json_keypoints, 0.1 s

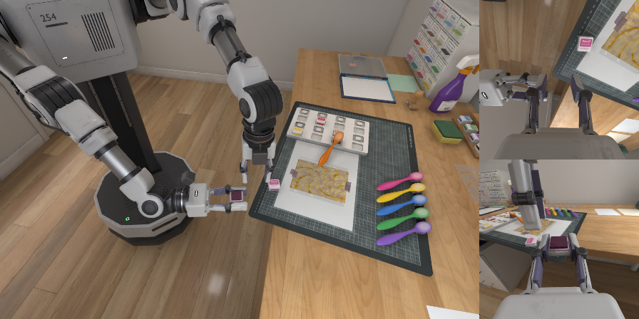R 746 174 74, 50 86 0, 86 -50 0, 32. L 730 230 111, 1 0 -100, 50 86 1, 43. Camera 1057 -26 601, -59 37 -72, 54 84 0
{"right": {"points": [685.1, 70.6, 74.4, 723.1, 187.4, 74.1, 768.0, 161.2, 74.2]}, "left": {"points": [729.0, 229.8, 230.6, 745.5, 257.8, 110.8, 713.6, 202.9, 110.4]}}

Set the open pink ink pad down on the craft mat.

{"right": {"points": [685.0, 71.1, 74.2, 724.5, 187.0, 74.0, 766.6, 162.4, 74.1]}, "left": {"points": [735.6, 185.1, 235.7, 752.0, 212.5, 115.7, 720.1, 157.6, 115.6]}}
